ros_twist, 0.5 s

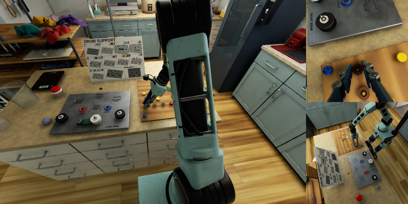R 495 91 40, 1 47 -88, 100 -2 0, 27. Base. Camera -2 123 611, 66 -10 -74, -15 -99 0

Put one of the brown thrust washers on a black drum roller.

twist: {linear: {x: -0.002, y: 0.020, z: 0.049}, angular: {x: 0.00, y: 0.00, z: 0.00}}
gripper: {position: 0.021}
cmd_vel: {linear: {x: 0.000, y: 0.000}, angular: {z: 0.000}}
